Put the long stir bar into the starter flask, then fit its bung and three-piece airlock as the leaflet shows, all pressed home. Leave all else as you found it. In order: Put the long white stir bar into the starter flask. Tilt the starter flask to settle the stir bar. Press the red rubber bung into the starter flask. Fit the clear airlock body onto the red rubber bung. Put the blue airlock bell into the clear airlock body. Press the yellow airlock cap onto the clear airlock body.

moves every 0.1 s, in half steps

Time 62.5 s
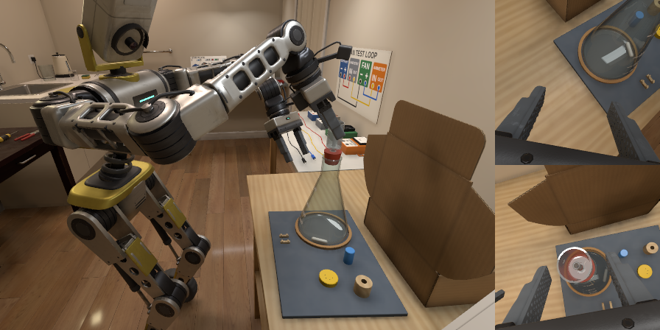C527 R548551389554584500502500400062e466538350 L538586427538582457426499433070e497533519

R449444494500498500474
R453476470500494500500
R465524444501488502500
R485562434501484502500
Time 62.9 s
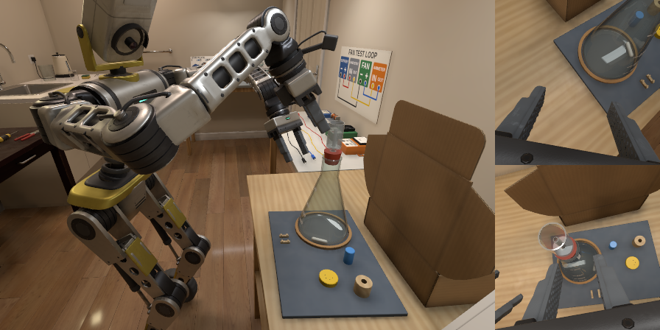C527 R539550381554584504508500400036e461538342 L538586427538582457426499433070e497533520

R503578437501482502500
R517588447499482503500
R524592452500484500500
R529594456500484500500
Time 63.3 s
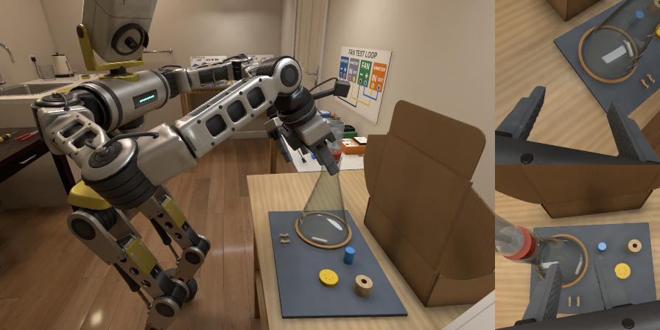C527 R543568370553584511520500402036e454548335 L538586427538582457426499433070e497533519

R533592458500484500500
R535592462500482500500
R534592467500484500500
R529590470500488500500
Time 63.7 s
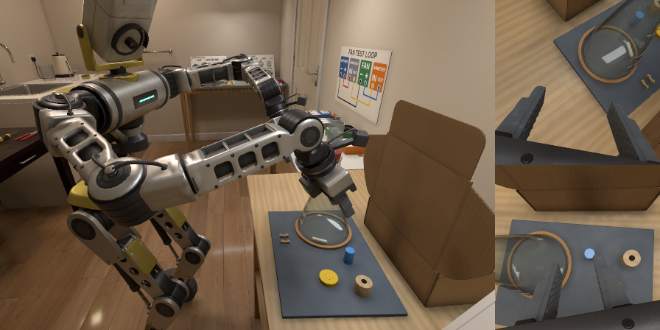C527 R550588362551584517532500405036e454556335 L538586427538582457426499433070e497533519

R522584479500490500500
R511566488
R504544495
R500520500
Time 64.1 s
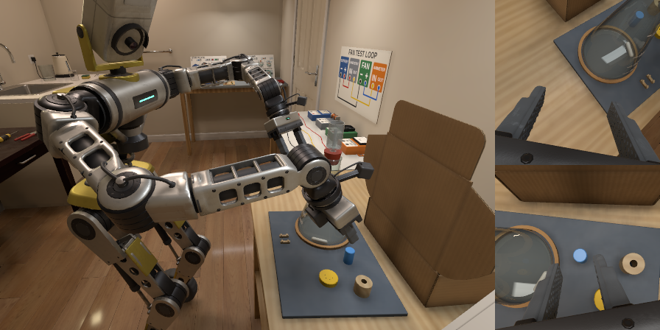C527 R552601360550585519535501406036e454561338 L538586427538582457426499433070e497533519

R500506500
hold
hold
R506512501500498500500
R512528504
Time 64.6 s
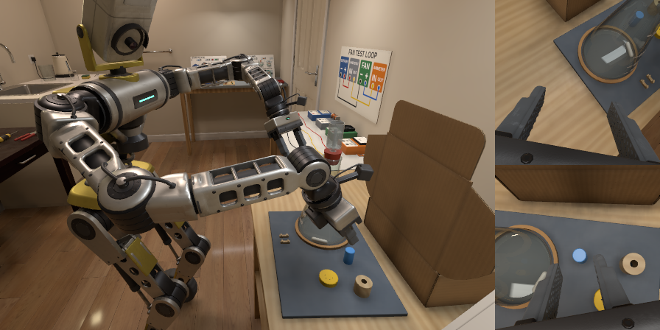C527 R553602360550584519535500406036e454562338 L538586427538582457426499433070e497533519

R516544507
R519550507498500501500
R518542506
R515530505
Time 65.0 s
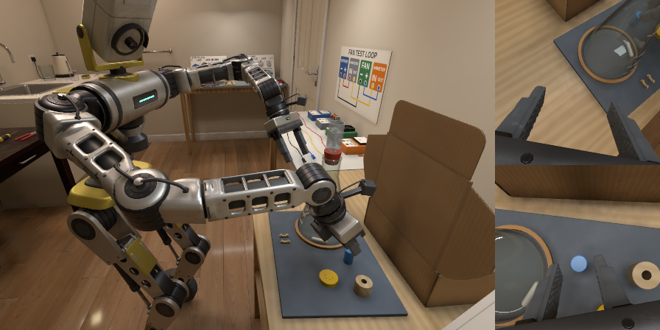C527 R557611362549585519536500407036e458565343 L538587427538582457426499433070e497533519

R512522504
R509518504
R507510503
hold
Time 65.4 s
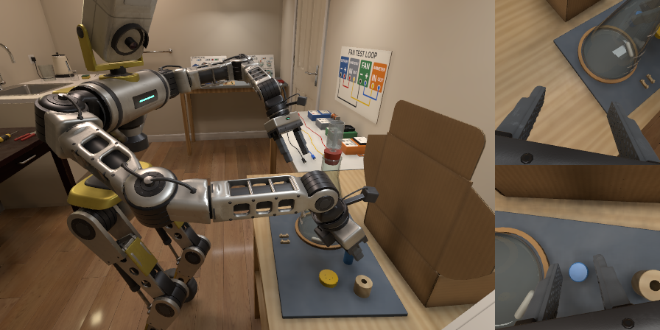C527 R559615362549585519536500407036e459566346 L538587427538582457426499433070e497533519

hold
R499500498499500498481
hold
hold
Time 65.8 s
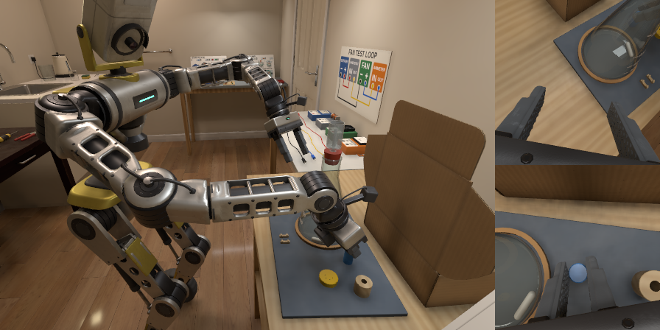C527 R559615362550585519536499407020e459566346 L538586427538582457426499433070e497533519

hold
R500498500
R500484500
R498466501
R488446503500502500500
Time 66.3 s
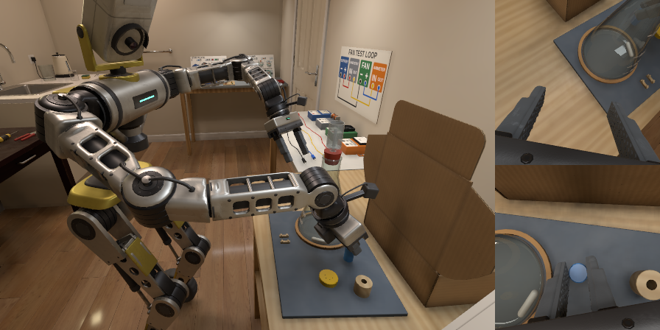C527 R558611362550585519536499407020e459565345 L538587427538582457426499433070e497533519

R476430508501506502500
R463418509501508502500
R454410512500510500500
R449406513500512500500
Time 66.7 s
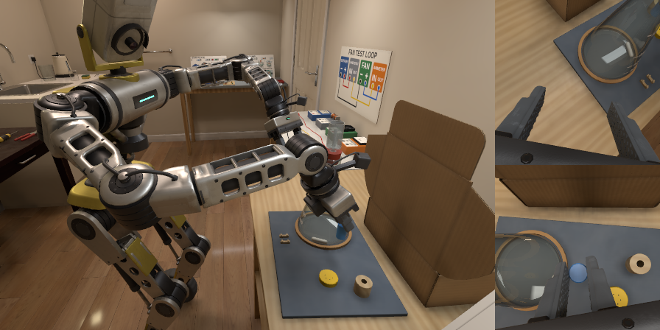C527 R551595364551585516530499405020e454559337 L538587427538582457426499433070e497533519

R450404514500510500500
R450404514501510502500
R450406514501510502500
R450404514501512502500
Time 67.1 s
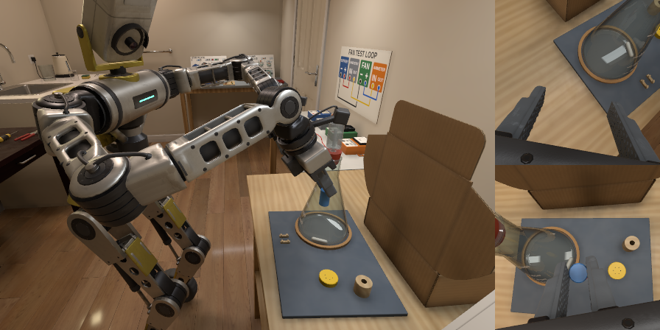C527 R540574367552585512523500403020e450552331 L538587427538582457426499433070e497533519

R452404518500512500500
R464404525500512500500
R479404534500512500500
R501408551501514502500
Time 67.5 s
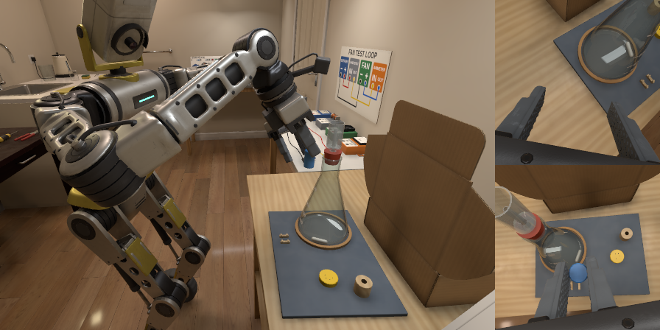C527 R532554372553584507514500401020e452542332 L538586427538582457426499433070e497533519

R521418560500514500500
R539434563498512501500
R546448559500510500500
R541464547500508500500
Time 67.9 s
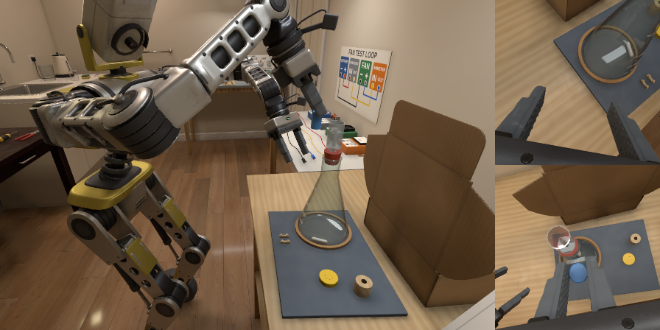C527 R539539385553585502505500400020e462531346 L538587427538582457426499433070e497533519

R529478531499506498500
R514490515
hold
hold
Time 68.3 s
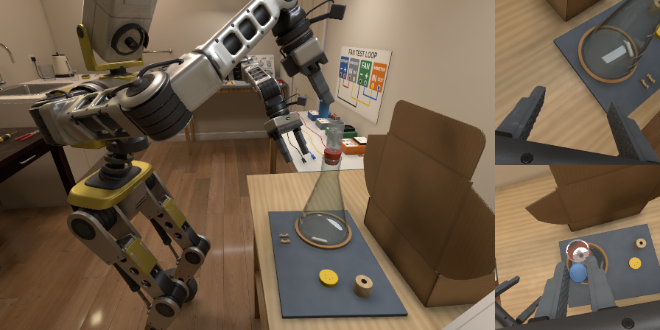C527 R543536389553585500502499400020e465528352 L538587427538582457426499433070e497533519

R516502499
R532504499
R538508500
R533510501
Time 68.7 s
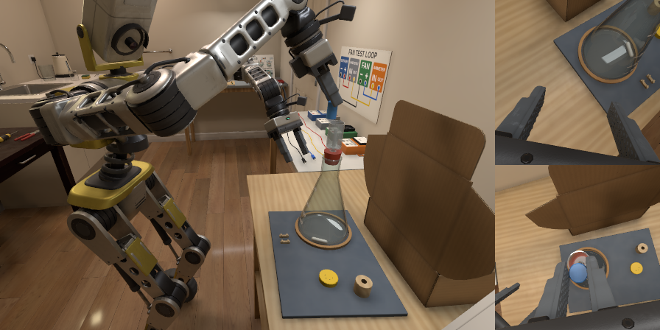C527 R548537389553585501502499400020e467527355 L538587427538582457426499433070e497533519

R522514501
R510518501
R503524501
R500526500
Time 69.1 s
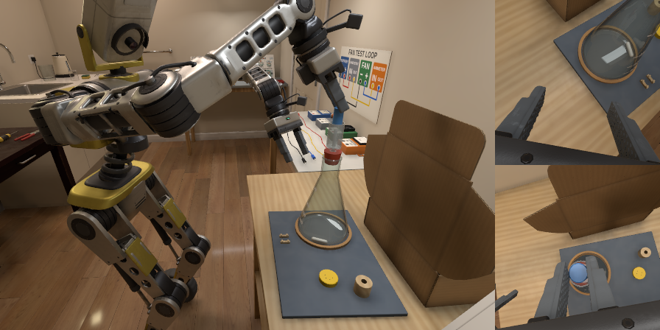C527 R551540389553585500502499400020e468529356 L538587427538582457426499433070e497533519

R498528501
R499526498500500500512
R500518500
hold
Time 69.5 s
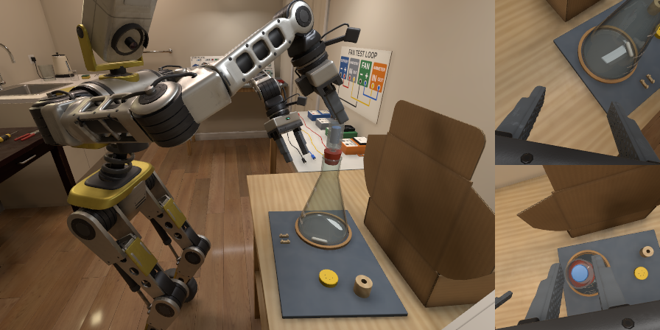C527 R551546389553585500502499400032e468532354 L538587427538582457426499433070e497533519

hold
hold
hold
R496484500
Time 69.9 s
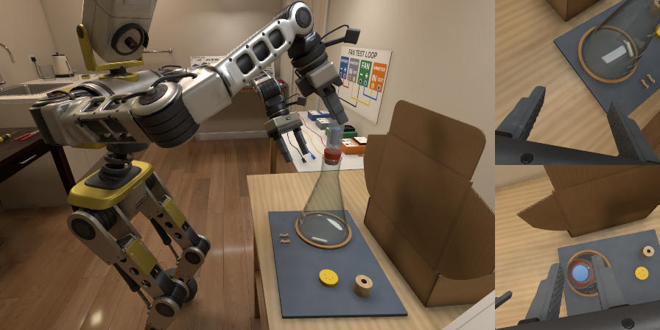C527 R551546389553585500502499400032e468532354 L538587427538582457426499433070e497533519

R486472500500500500528
R460470496
R440482488501502502500
R445518468501506502500
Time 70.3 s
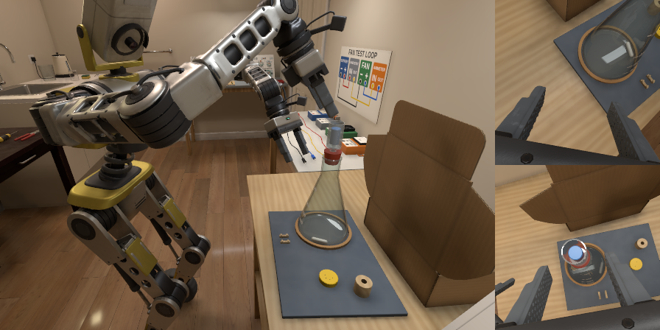C527 R542540388553585500501500400060e465531350 L538586427538582457426499433070e497533519

R459558453501510502500
R471582442501512502500e464562442
R476584439501512502500
R481584439499510503500
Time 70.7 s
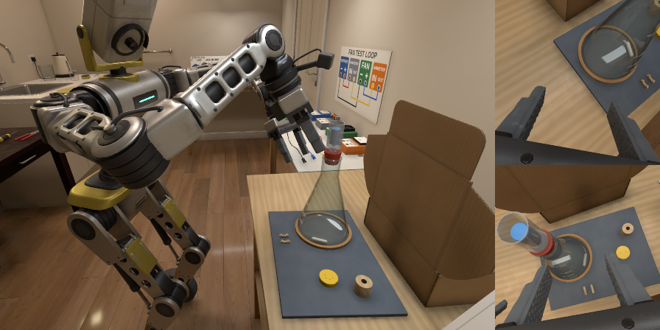C527 R536557376553585496493500400060e458541338 L538587427538582457426499433070e497533519

R485584441499510503500
R488586444501512502500
R494586445501512502500
R500588446499512503500
